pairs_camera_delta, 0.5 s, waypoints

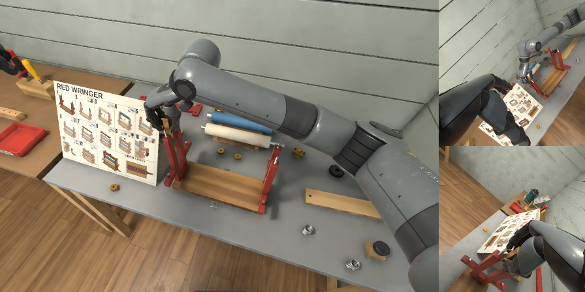R -147 -56 576, -2 63 78, -97 -21 14, 23, tips 15 23 124, 25 63 125, 6 62 124, -14 61 121. L -350 -84 280, 1 63 78, -57 64 -52, 96, tips 17 13 122, 29 -106 123, 6 -107 125, -18 -107 121. Base. Head 0 50. Camera 687, 0 -64 -77

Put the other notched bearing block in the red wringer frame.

R: position x=+2 y=+6 z=+4 rotation rx=-1.0 ry=+0.5 rz=-1.0 grip=-14 thumb thumb_x=+0 thumb_y=+15 thumb_z=-3 index index_x=+0 index_y=-6 index_z=-2 middle middle_x=+0 middle_y=-4 middle_z=-1 ring ring_x=+0 ring_y=-4 ring_z=-1 | L: position x=+0 y=+0 z=+0 | base forward=+0 left=+0 turn_left=+0.0
